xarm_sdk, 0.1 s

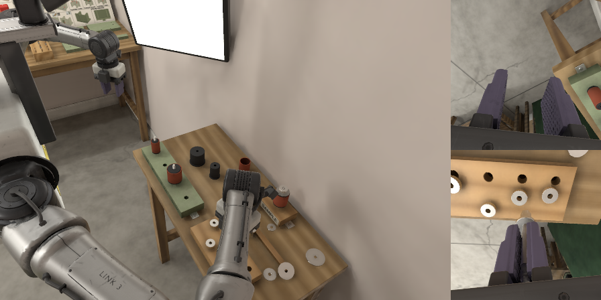R 422 -350 152, 0 0 -100, 24 -97 0, 7. L 350 350 189, 0 0 -100, 70 -72 0, 39. Base. Camera 131 -699 842, 42 61 -67, 85 -53 6
right.set_servo_cartesian([422.3, -350.0, 152.2, 180.0, 0.0, 13.8])
right.set_gripper_position(64)
left.set_servo_cartesian([350.2, 349.5, 189.3, -179.9, -0.1, 44.3])
left.set_gripper_position(353)
base.move(0.0, 0.0, 0.0)

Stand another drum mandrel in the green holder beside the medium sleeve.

right.set_servo_cartesian([419.2, -294.6, 147.4, 179.9, 0.0, 18.1])
right.set_gripper_position(0)
left.set_servo_cartesian([350.4, 349.7, 189.4, -180.0, -0.1, 44.3])
base.move(-0.1, 0.0, 0.0)
